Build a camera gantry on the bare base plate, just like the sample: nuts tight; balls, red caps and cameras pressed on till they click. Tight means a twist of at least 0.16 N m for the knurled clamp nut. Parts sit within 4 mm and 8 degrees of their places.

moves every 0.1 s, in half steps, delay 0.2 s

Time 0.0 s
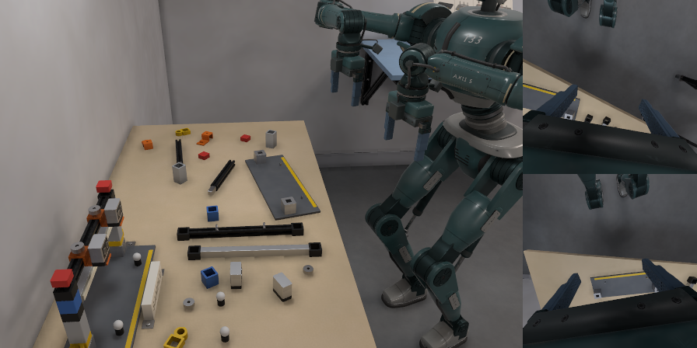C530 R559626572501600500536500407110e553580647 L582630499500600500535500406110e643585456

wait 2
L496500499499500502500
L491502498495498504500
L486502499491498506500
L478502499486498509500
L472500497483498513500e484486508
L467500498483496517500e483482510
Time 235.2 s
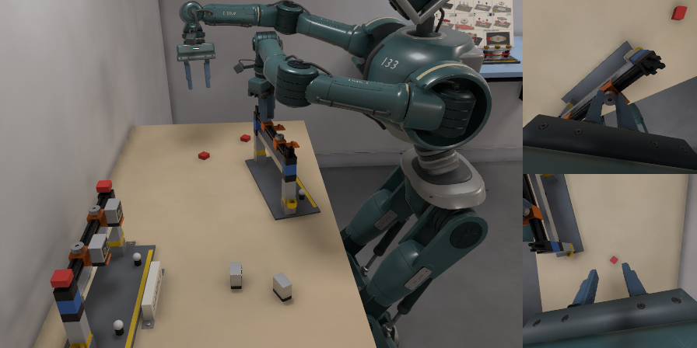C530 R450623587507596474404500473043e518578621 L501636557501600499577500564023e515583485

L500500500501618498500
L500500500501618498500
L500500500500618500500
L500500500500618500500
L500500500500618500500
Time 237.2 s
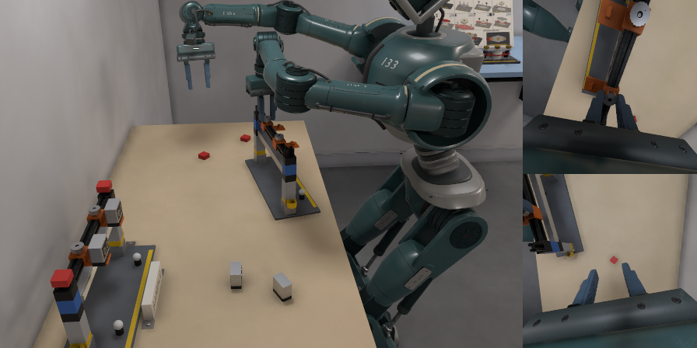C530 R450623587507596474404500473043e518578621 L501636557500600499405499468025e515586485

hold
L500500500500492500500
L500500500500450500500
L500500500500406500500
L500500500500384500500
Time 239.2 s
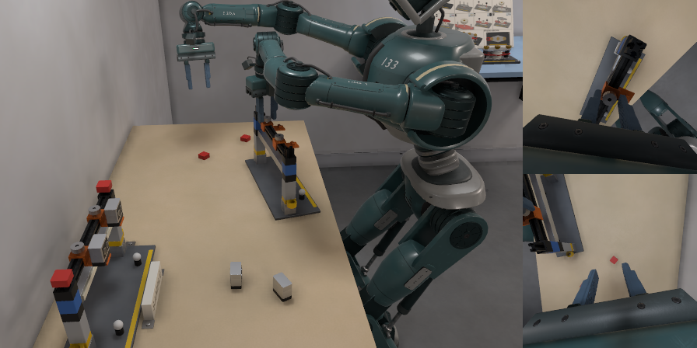C530 R450622587507596474404500473043e518577621 L501636558500600500577500564031e515584484

L500500500500380500500
L500500500500380500500
L500500500500380500500
L500500500500388500481
L500500500500430500500
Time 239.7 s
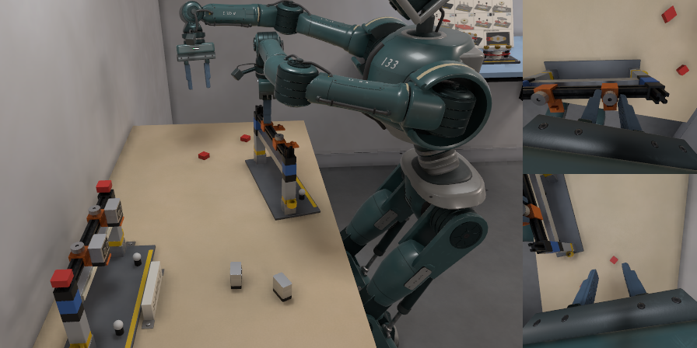C530 R450623587507596474404500473043e518578621 L501636558500600500476500597031e515582484

L500500500500474500500
hold
L500500500500508500500
L500500500500550500500
L500500500500596500500
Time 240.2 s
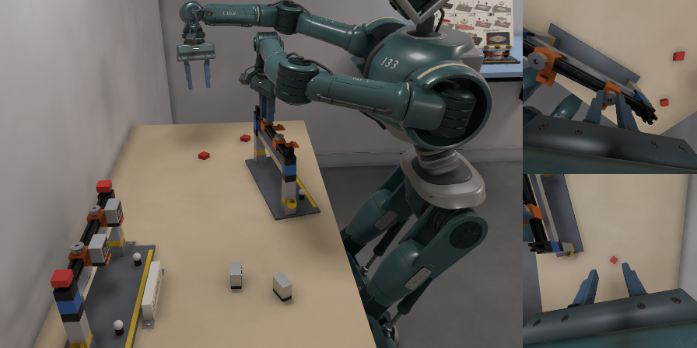C530 R450623587507596474404500473043e518578621 L501636558499600499449500586023e515581484

L500500500500616500500
L500500500500620500500
L500500500499620502500
L500500500499620502500
L500500500500620500500
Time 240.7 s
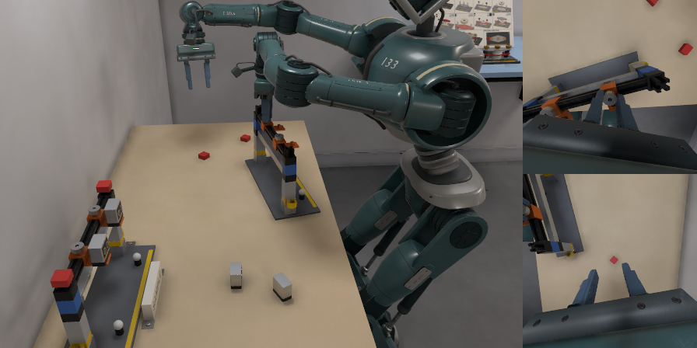C530 R450623587507596474404500473043e518578621 L501636557500600500546501589023e515583484

L500500500500620500500
L500500500500620500500
L500500500500622500500
L500500500500622500500
L500500500500620500500
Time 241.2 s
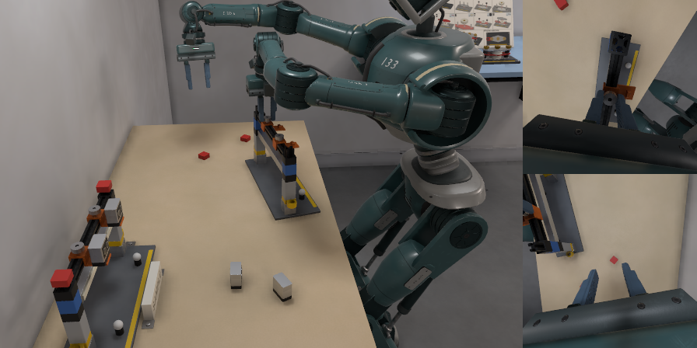C530 R450623587507596474404500473043e518578621 L501636557500600500600500497023e515584484

L500500500500620500500
L500500500500620500500
L500500500500620500500
L500500500500620500500
L500502500500620500500
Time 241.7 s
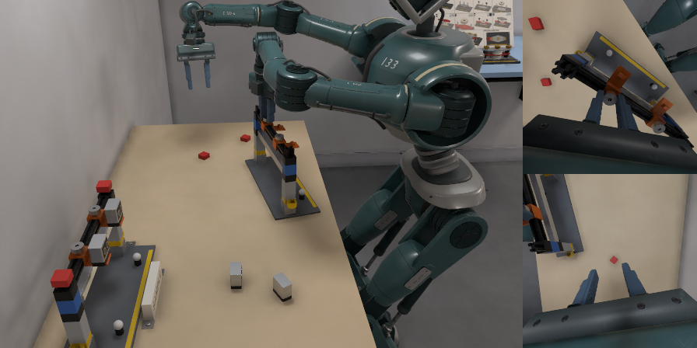C530 R450623587507596474404500473043e518578621 L501636557500600499541499409023e515585485

L500502500500622500500
L500502500500620500500
L500502500500620500500
L500502500500620500500
L500502500500612500500
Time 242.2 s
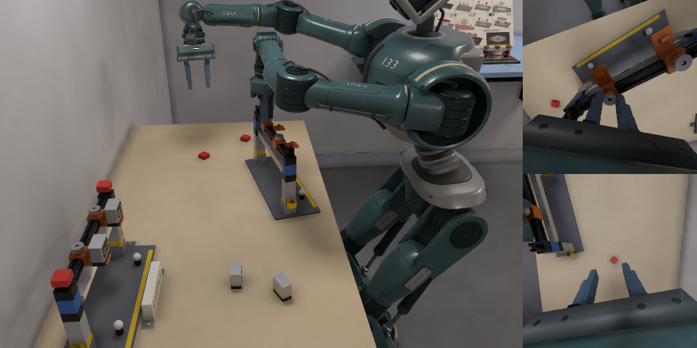C530 R450623587507596474404500473043e518578621 L501636558500600499436499423023e515586485

L500502500500572500500
hold
hold
hold
L500500500500500500510
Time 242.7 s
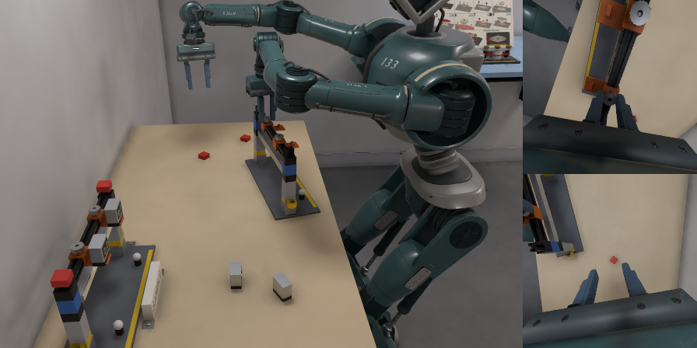C530 R450623587507596474404500473043e518578621 L501636558500600499405499468023e515586485

L500500500500500500508
hold
hold
L500500500500472500500
L500500500500424500500
L500500500500392500500
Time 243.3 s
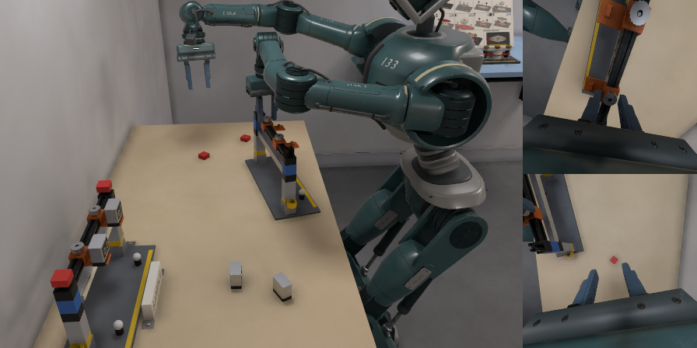C530 R450623587507596474404500473043e518578621 L501637558500600499405499468031e515586485

L500500500500382500500
L500500500502380501500
L501500498502380501500
L501500498500380500500e500506497
L500500500501380498500
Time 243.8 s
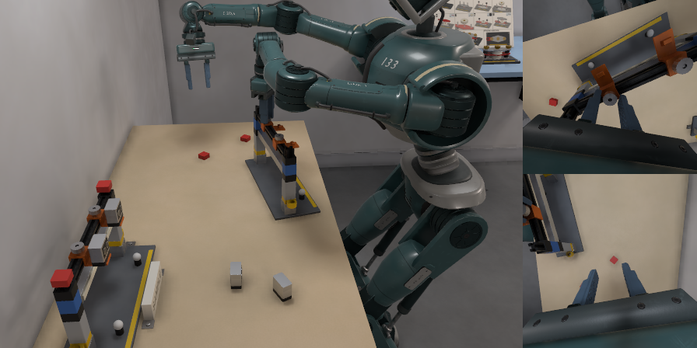C530 R450623587507596474404500473043e518578621 L501637558500600499479499402031e515585484

L500500500501380498500
L500500500500378500500
L500500500500380500500
L500500500500380500500
L500500500500380500500
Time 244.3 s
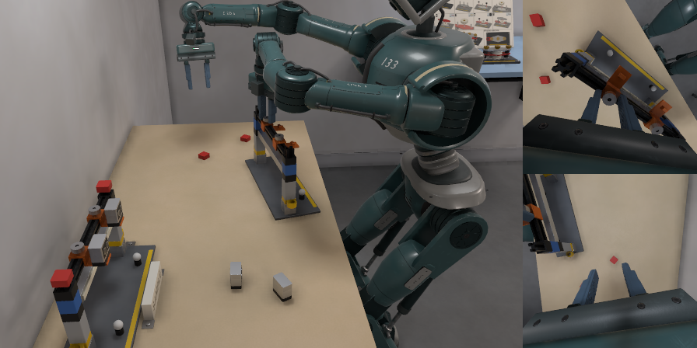C530 R450623587507596474404500473043e518578621 L501637557500600499579499439031e515586484

L500500500500380500500
L500500500500380500500
L500500500500380500500
L500500500500378500500
L500500500500378500500
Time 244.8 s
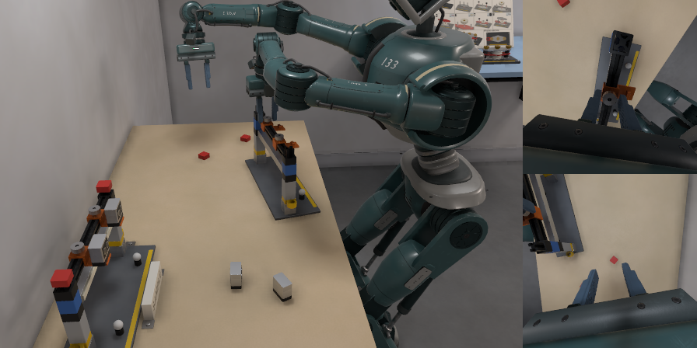C530 R450623587507596474404500473043e518578621 L501637557500600500594500534031e515584484

L500500500500380500500
L500500500500380500500
L500500500500380500500
L500500500500380500500
L500500500500406500481
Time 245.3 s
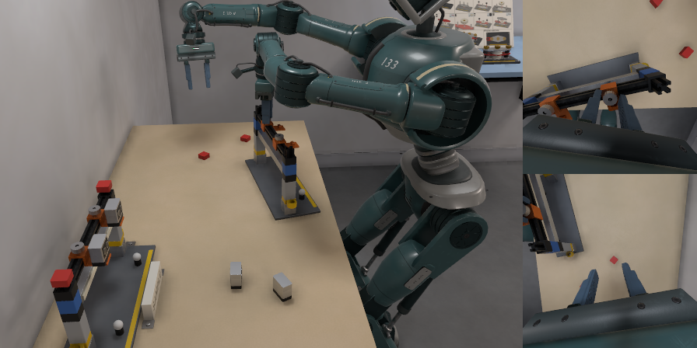C530 R450623587507596474404500473043e518578621 L501637557500600500499500600031e515582484

L500500500500454500500
hold
hold
hold
hold
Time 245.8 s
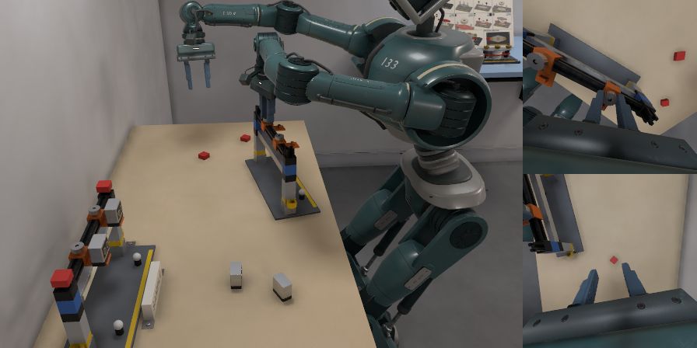C530 R450623587507596474404500473043e518578621 L501637557500600499447500585022e515581484

L500500500500526500500
L500500500500574500500
L500500500500608500500
L500500500499618502500
L500500500499620502500
L500500500500622500500
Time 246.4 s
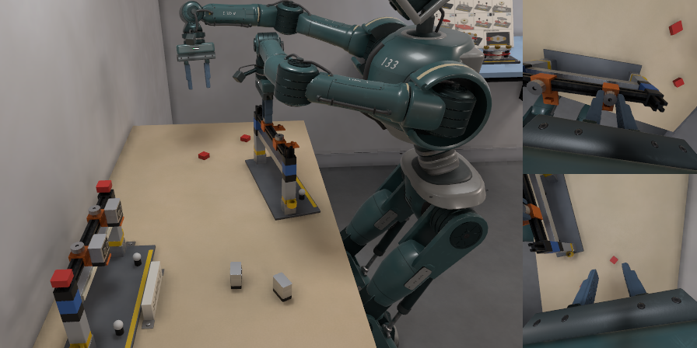C530 R450623587507596474404500473043e518578621 L501637557500600500503500600022e515582484

L500500500500620500500
L500500500500620500500
L500500500500620500500
L500500500500620500500
L500500500500620500500
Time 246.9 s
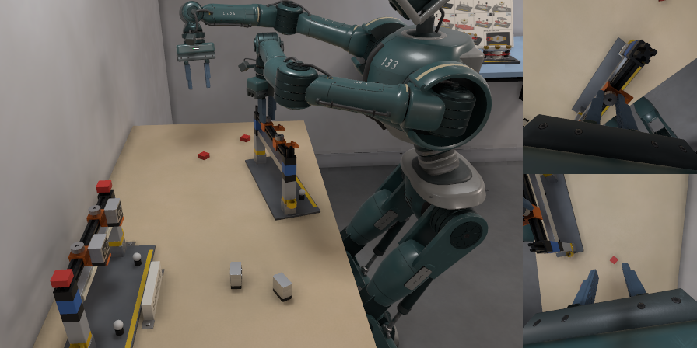C530 R450623587507596474404500473043e518578621 L501637557500600500591500541022e515584484

L500500500500620500500
L500500500500622500500
L500500500500622500500
L500500500500620500500
L500500500500620500500
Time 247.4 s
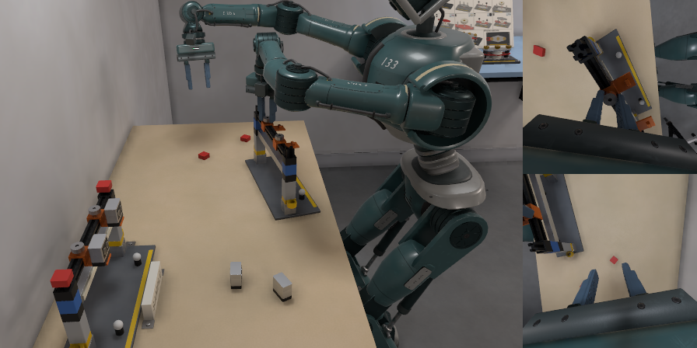C530 R450623587507596474404500473043e518578621 L501637557500600499576499435022e515585484

L500500500500620500500
L500500500500620500500
L500500500500620500500
L500500500500620500500
L500500500500620500500
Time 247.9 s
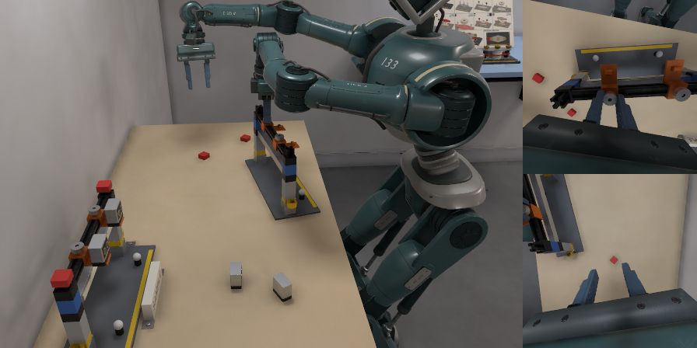C530 R450623587507596474404500473043e518578621 L501637557500600499475499403022e515586485

L500500500500622500500
L500500500500594500500
L500500500500546500500
hold
hold
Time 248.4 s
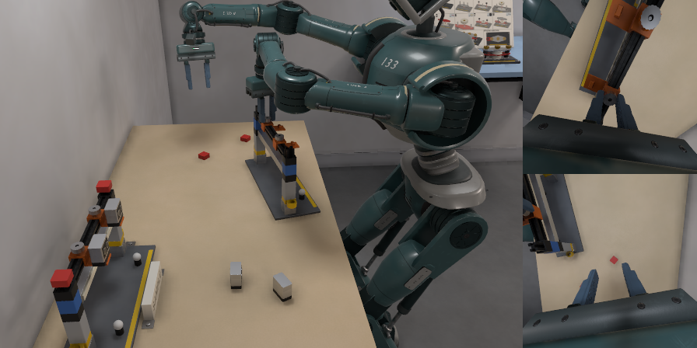C530 R450623587507596474404500473043e518578621 L501637557500600499406499466022e515586485

L500500500500500500510
L500500500500500500509
hold
hold
L500500500500492500500
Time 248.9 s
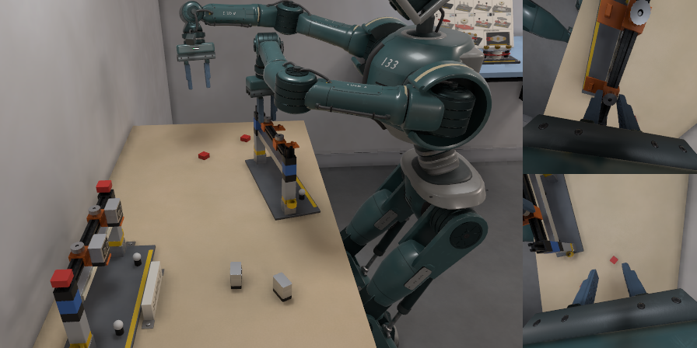C530 R450623587507596474404500473043e518578621 L501637557500600499405499468031e515586485

L500500500500450500500
L500500500500406500500
L500500500500384500500
L500500500500380500500
L500500500500380500500e500502500
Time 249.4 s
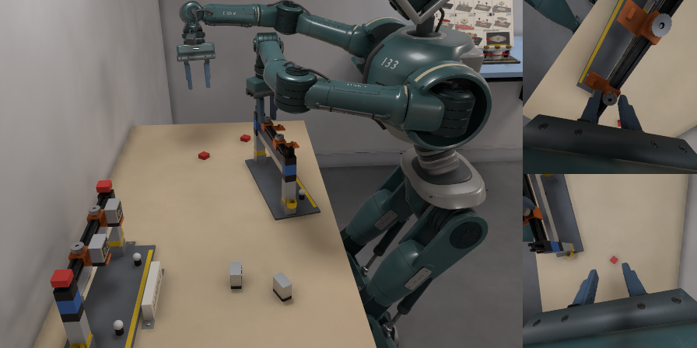C530 R450623587507596474404500473043e518578621 L501637557500600499430499429031e515586485

L500500500500380500500
L500500500500378500500
L500500500502380501500
L500500500502380501500
L500500500500380500500
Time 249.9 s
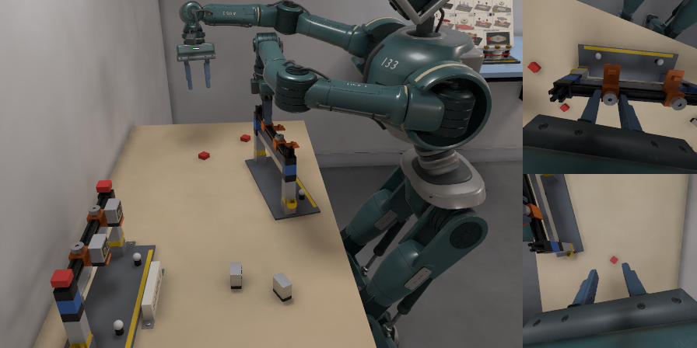C530 R450623587507596474404500473043e518578621 L501637557500600499535499406031e515586485

L500500500500380500500
L502500501500380500500
L500500500500380500500
L500500500500380500500
L500500500500380500500e500500500
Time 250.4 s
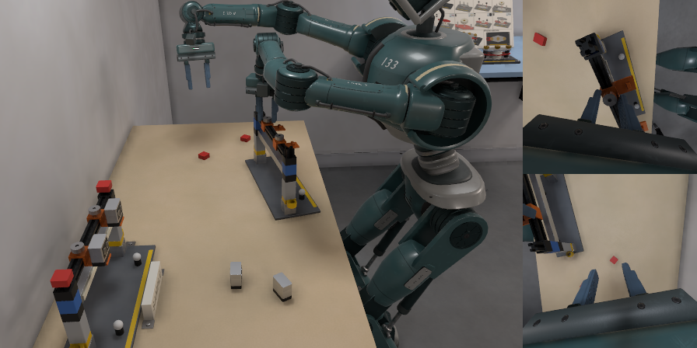C530 R450623587507596474404500473043e518578621 L501637557500600499599500490031e515584485

L500500500500378500500
L500500500500378500500
L500500500500380500500
L500500500500380500500
L500500500499380502500
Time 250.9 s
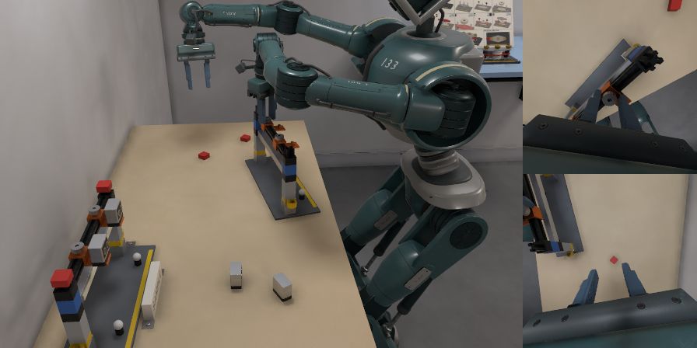C530 R450623587507596474404500473043e518578621 L501637557500600499552500586031e515583484

L500500500499380502500
L500500500500388500481
L500500500500430500500
L500500500500474500500
hold
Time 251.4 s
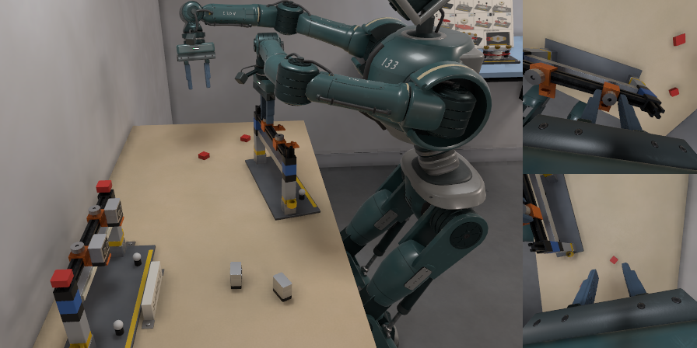C530 R450623587507596474404500473043e518578621 L501637557500600499451501587024e515581485

L500500500500508500500
L500500500500550500500
L500500500500596500500
L500500500500616500500
L500500500500620500500
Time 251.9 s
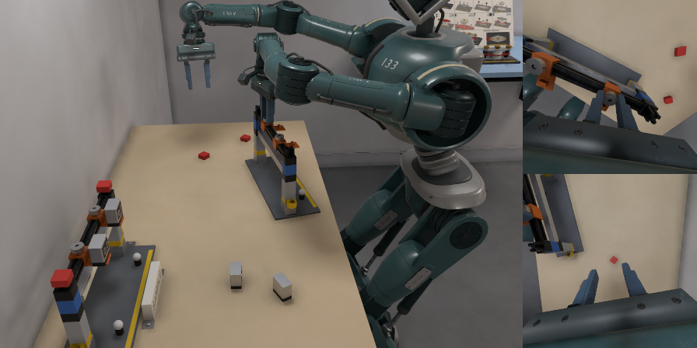C530 R450623587507596474404500473043e518578621 L501637557500600499470501595023e515582485

L500500500500620500500
L500500500500620500500
L500500500500620500500
L500500500498622499500
L500500500498622499500
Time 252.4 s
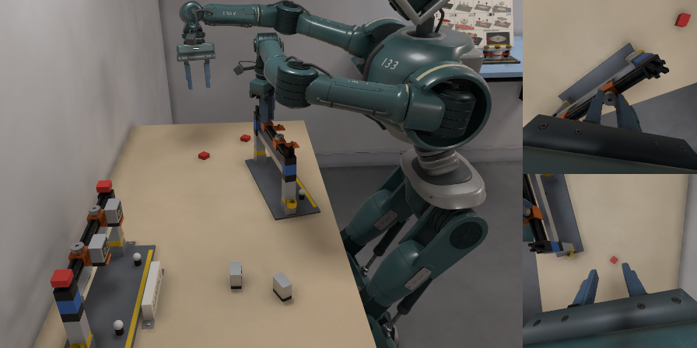C530 R450623587507596474404500473043e518578621 L501637557500600499572501569023e515584484

L500500500500620500500
L500500500500620500500
L500500500500620500500
L500500500500620500500
L500500500498620499500
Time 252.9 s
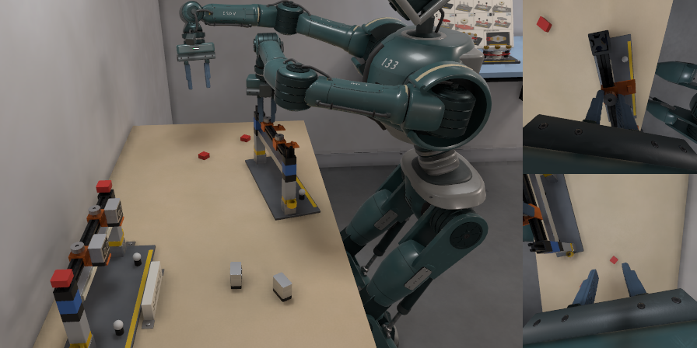C530 R450623587507596474404500473043e518578621 L501637557500600499593500464023e515585484

L500500500498622499500
L500500500500620500500
L500500500498620499500
L500500500498620499500
L500500500498620499500
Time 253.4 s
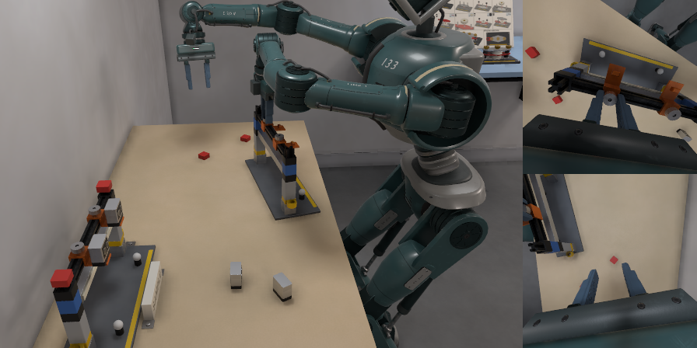C530 R450623587507596474404500473043e518578621 L501637557500600499520499402023e515586484

L501500498500622500500
L501500498500622500500
L500500500500612500500
L500500500498570499500
L500500500500526500500
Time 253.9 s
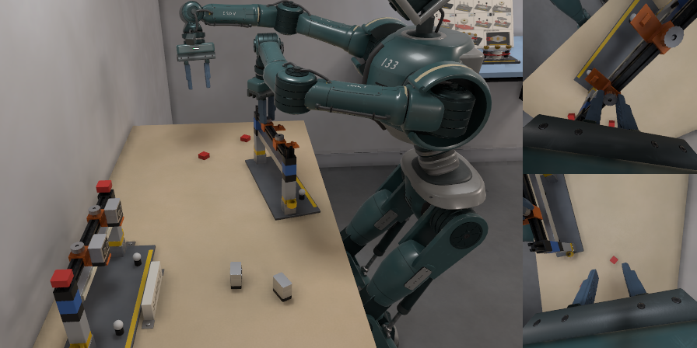C530 R450623587507596474404500473043e518578621 L501637557500600499414499449023e515587484

hold
L500500500500500500500
L500500500500500500510
L500500500500500500508
hold
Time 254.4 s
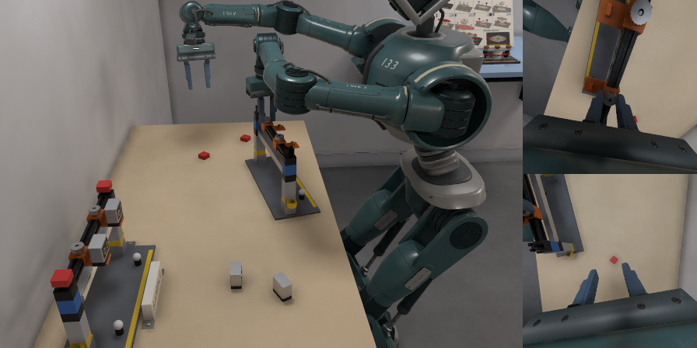C530 R450623587507596474404500473043e518578621 L501637557500600499405500468023e515587484

hold
L500500500500492500500
L500500500500450500500
L500500500500406500500
L500500500499384502500
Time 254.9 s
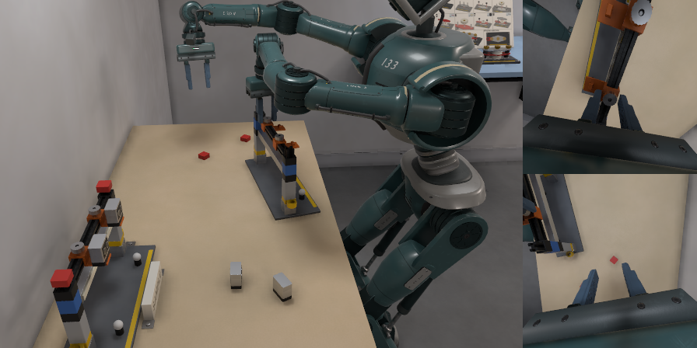C530 R450623587507596474404500473043e518578621 L501637557500600499408500461031e515587484

L500500500499380502500
L500500500500380500500
L500500500502380501500e499508502
L500500500502380501500
L502500501502380501500
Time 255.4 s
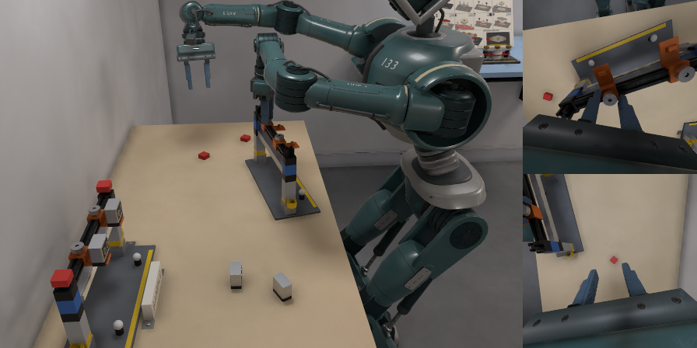C530 R450623587507596474404500473043e518578621 L501637557499600498490498401031e515586485

L500500500500380500500
L500500500500380500500
L500500500502380501500
L500500500502380501500
L500500500500380500500
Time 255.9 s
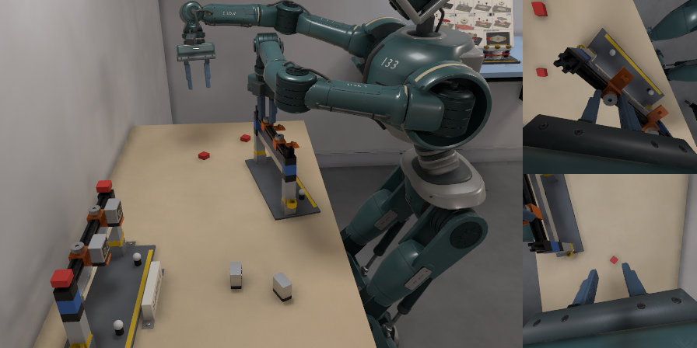C530 R450623587507596474404500473043e518578621 L501637557500600498585499447031e515586485

L500500500500380500500
L500500500500380500500
L500500500500380500500
L500500500500380503500
L500500500500380503500
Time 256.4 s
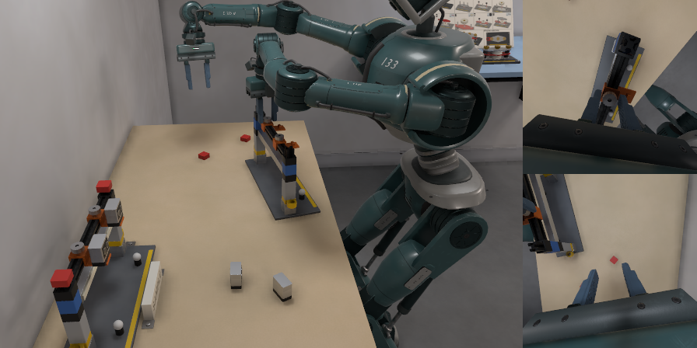C530 R450623587507596474404500473043e518578621 L501637557500600498590501544031e515585485

L500500500500380500500
L500500500500380500500
L500500500500380500500
L500500500500380500500
L500500500500380500500
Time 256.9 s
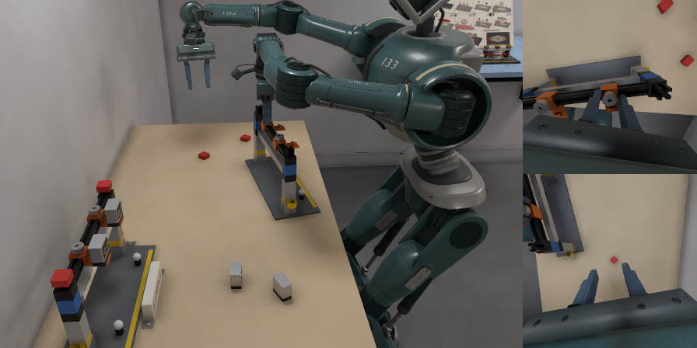C530 R450623587507596474404500473043e518578621 L501637557500600498489502599031e515583485

L500500500502380501500
L500500500500382503500
L500498500500390500481
L502500501500430500500
L500500500500474500500
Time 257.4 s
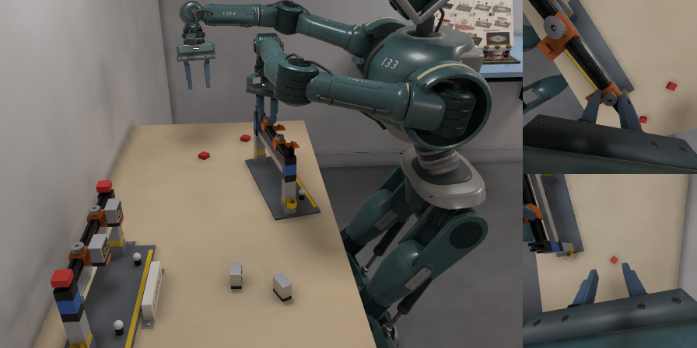C530 R450623587507596474404500473043e518578621 L501637557499600499406500535031e515581485

hold
L500500500500508500500
L500500500500550500500
L500500500498594499500
L500500500498616499500
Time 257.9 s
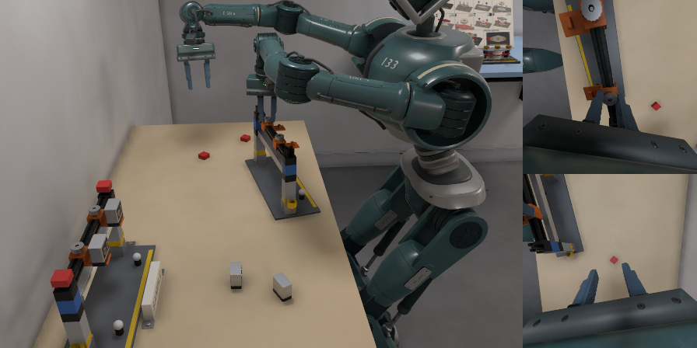C530 R450623587507596474404500473043e518578621 L501637557500600499402500520023e515581485

L500500500500620500500
L500500500500620500500
L500500500498620499500
L500500500498620499500
L500502500498620499500
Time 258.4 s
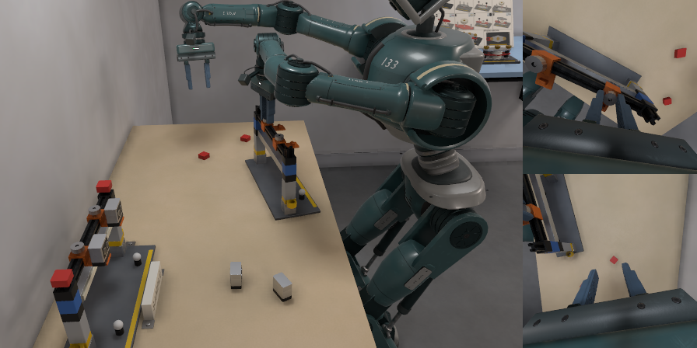C530 R450623587507596474404500473043e518578621 L501637557500600499461501592023e515583485

L500502500498622499500
L500502500498622499500
L500502500498620499500
L500502500500620500500
L500502500500620500500
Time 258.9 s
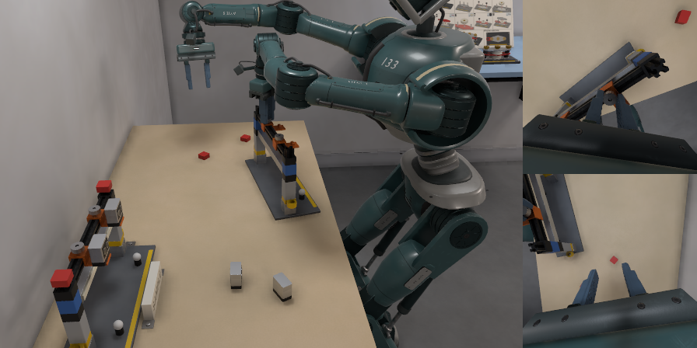C530 R450623587507596474404500473043e518578621 L501637557500600499574501567023e515584485

L500502500498620499500
L500502500498620499500
L500502500498620499500
L500502500500620497500
L502502501500612497500
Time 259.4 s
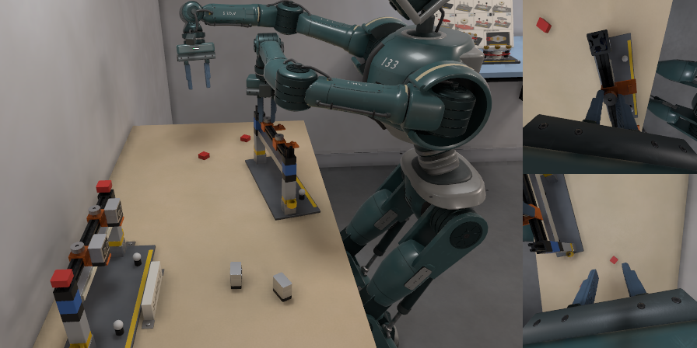C530 R450623587507596474404500473043e518578621 L501637557499600498593500463023e515585485

L502502501498572499500
hold
hold
hold
L500502500501532498500
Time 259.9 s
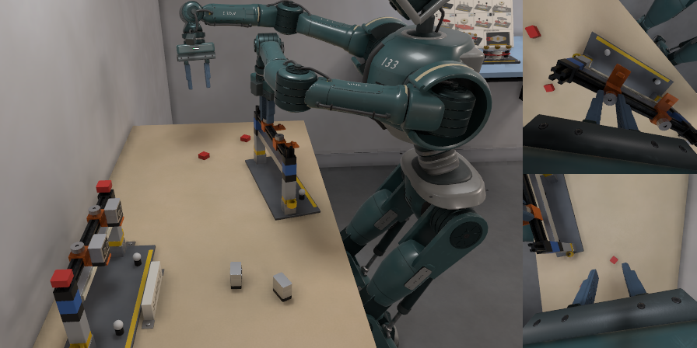C530 R450623587507596474404500473043e518578621 L501637557499600498551499414023e515586485

L502502501501564498500
L503502500500576500500
L503502500500576500500
L500502500500562500500
L500502500501546498500
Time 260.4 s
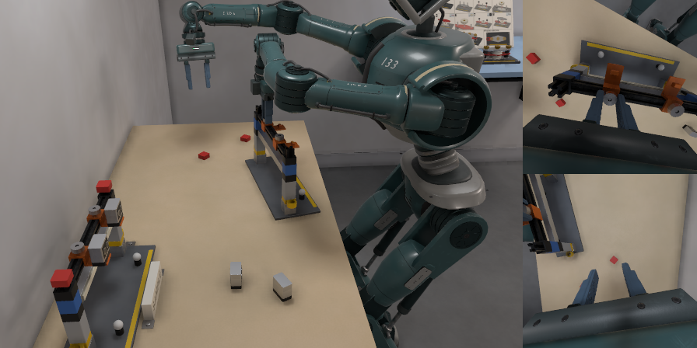C530 R450623587507596474404500473043e518578621 L501637558499600499516499401023e515586485

L500502500501538498500
L500502500500538500500
L500500500500538500500
L500500500500536500500
L500502500500528500500
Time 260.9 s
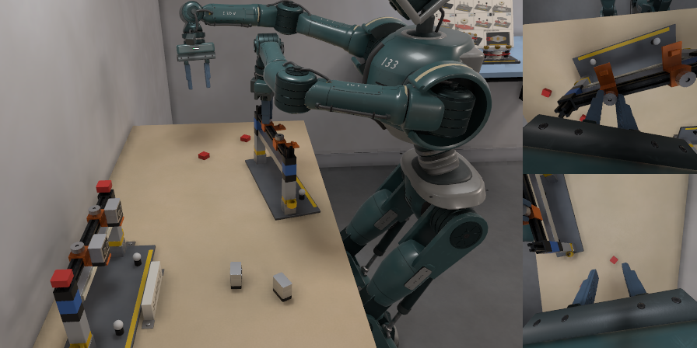C530 R450623587507596474404500473043e518578621 L501637558499600499467499406023e515586484

L500500500500518500500
L500500500500514500500
L500500500500512500500
L500500500500512500500
L500500500500514500500
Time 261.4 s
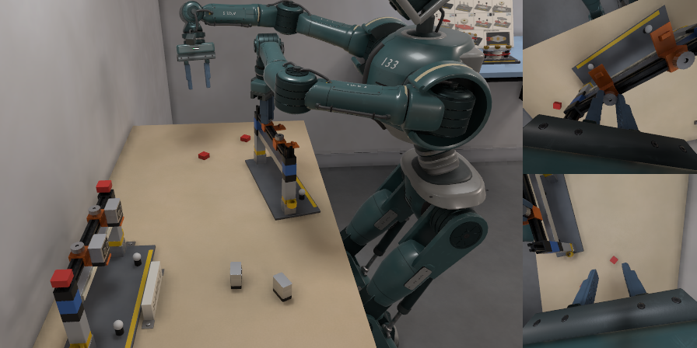C530 R450623587507596474404500473043e518578621 L501637558499600500449499414022e515586484

L500500500500524500500
L500500500500532500500
L500500500500528500500
L500500500500520500500
L500500500500514500500
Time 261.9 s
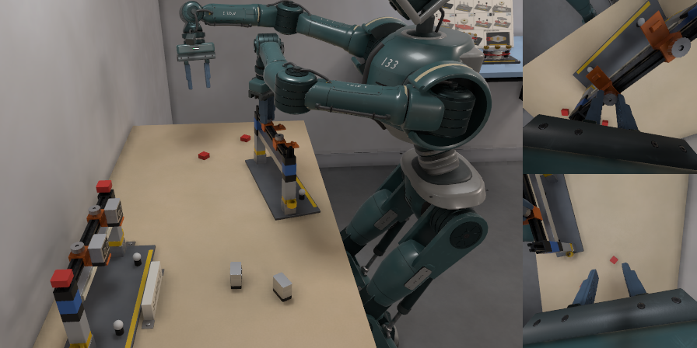C530 R450623587507596474404500473043e518578621 L501637558499600500433499426022e515586484

L500500500500514500500
L500500500500498500500
L500500500500492500500
hold
hold
